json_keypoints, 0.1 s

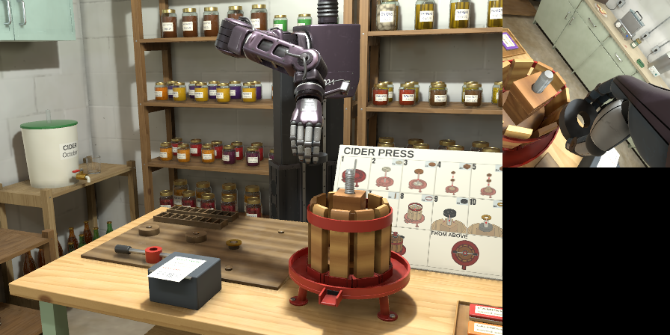R 621 -297 303, -1 -1 -100, 90 -43 -1, 49, tips 13 10 104, 18 72 105, 3 72 105, -11 66 102, -23 68 91. Base. Camera 1655 -744 526, -94 28 -22, 29 96 -2
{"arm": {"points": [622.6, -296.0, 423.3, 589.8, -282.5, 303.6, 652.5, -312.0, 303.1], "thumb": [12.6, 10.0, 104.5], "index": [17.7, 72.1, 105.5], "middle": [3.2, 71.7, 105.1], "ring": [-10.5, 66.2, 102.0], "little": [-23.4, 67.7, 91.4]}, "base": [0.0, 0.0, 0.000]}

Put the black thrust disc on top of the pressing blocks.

{"arm": {"points": [670.1, -260.0, 437.7, 644.8, -249.1, 317.7, 692.6, -275.6, 317.7], "thumb": [13.6, 29.4, 101.5], "index": [16.9, 60.7, 104.5], "middle": [3.9, 65.5, 104.3], "ring": [-10.6, 66.0, 102.0], "little": [-23.4, 67.5, 91.4]}, "base": [0.0, 0.1, 0.000]}
